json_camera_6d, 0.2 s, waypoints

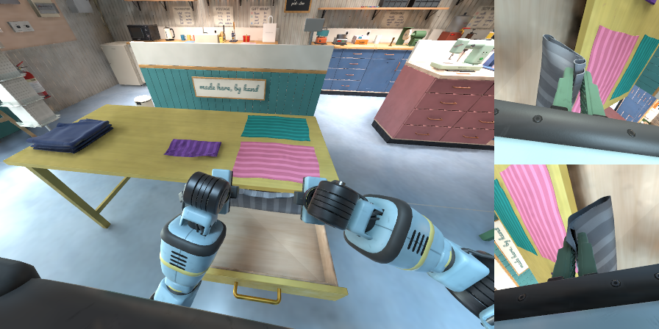R 175 102 512, 8 13 99, -11 99 -12, 6. L -60 82 532, 9 13 99, 8 -99 12, 11. Base. Head 9 43. Camera 1368, 0 -73 -68
{"right": {"position": [0.175, 0.102, 0.512], "rotation": [0.990, 0.099, -0.098, -0.110, 0.986, -0.122], "gripper": 0.006}, "left": {"position": [-0.060, 0.082, 0.532], "rotation": [-0.993, -0.067, 0.101, 0.079, -0.990, 0.120], "gripper": 0.011}, "base": [0.000, 0.000, 0.000], "head": [0.149, 0.749]}

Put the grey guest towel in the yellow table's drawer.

{"right": {"position": [0.178, 0.092, 0.540], "rotation": [0.991, 0.094, -0.091, -0.104, 0.988, -0.114], "gripper": 0.000}, "left": {"position": [-0.056, 0.073, 0.560], "rotation": [-0.993, -0.067, 0.101, 0.079, -0.990, 0.120], "gripper": 0.000}, "base": [0.000, 0.000, 0.000], "head": [0.149, 0.749]}
